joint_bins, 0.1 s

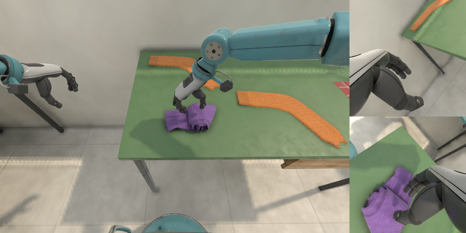R joints 108 22 -112 89 107 -54 -31, 505 -62 869, 2 -30 -95, 0 95 -30, 45, tips 15 17 124, 21 77 125, 4 77 125. L joints 60 76 -47 118 68 -64 27, 502 340 933, 0 0 -100, -97 25 0, 56, tips 15 -11 124, 21 -82 125, 4 -82 125. Torso joints 244. Base. Head 0 54. Camera 167 0 1287, 58 0 -81, 0 -100 0

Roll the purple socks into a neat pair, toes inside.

119 149 134 137 134 143 115 121 128 128 128 128 128 128 128 128 128 128 128 128 128 128 128 128 148 128 128 128 128 128 128 128 128 128 128 128 128 128 128 128
